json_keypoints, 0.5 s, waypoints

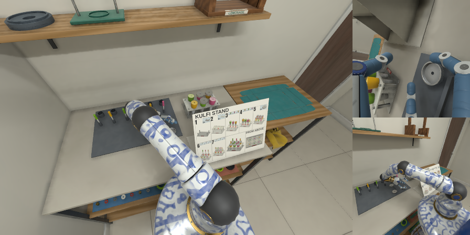R 514 43 75, -36 -82 -45, 17 41 -89, 73, tips 0 -45 147, 38 23 146, -39 22 146. Base. Head -14 50. Camera 15 136 763, 62 -15 -77, -23 -97 0
{"arm": {"points": [556.7, 141.4, 129.2, 505.5, 23.9, 117.2, 521.7, 62.4, 33.7], "thumb": [0.0, -44.9, 146.8], "index": [38.5, 22.5, 146.3], "middle": [-38.6, 22.2, 146.4]}, "base": [0.0, 0.0, 0.000], "head": [-0.237, 0.877]}

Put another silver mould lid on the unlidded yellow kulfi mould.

{"arm": {"points": [556.0, 140.4, 92.1, 504.7, 22.8, 80.0, 521.0, 61.7, -3.6], "index": [38.8, 22.8, 146.3], "middle": [-38.8, 22.4, 146.4]}, "base": [0.0, -1.6, 0.000]}
